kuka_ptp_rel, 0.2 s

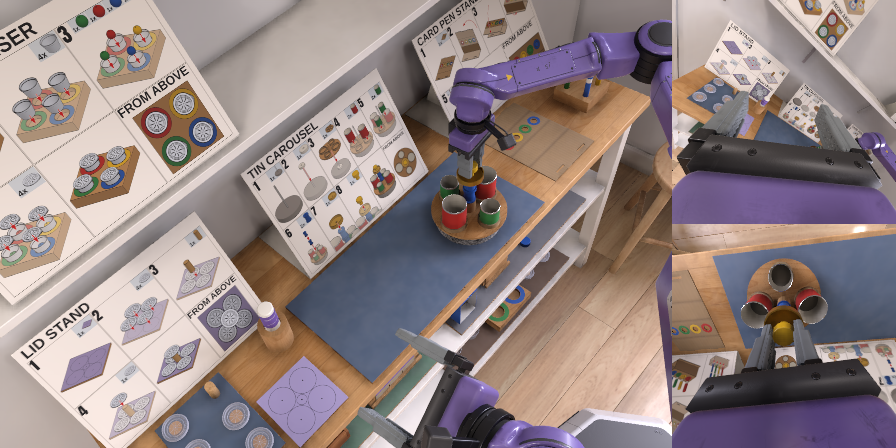R joints 136 78 45 105 64 107 -163, 460 -421 197, 0 0 -100, 47 88 0, 28. L joints 152 77 57 130 69 41 54, 518 183 478, 83 -49 -26, -35 -83 44, 94. Torso joints 755. Camera 423 466 1173, 24 -57 -79, -97 -20 -15

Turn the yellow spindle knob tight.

R: PTP_REL {A1 -0.26, A2 0.07, A3 0.31, A4 0.00, A5 -0.10, A6 0.09, A7 5.42}
R: GRIP(19.4)
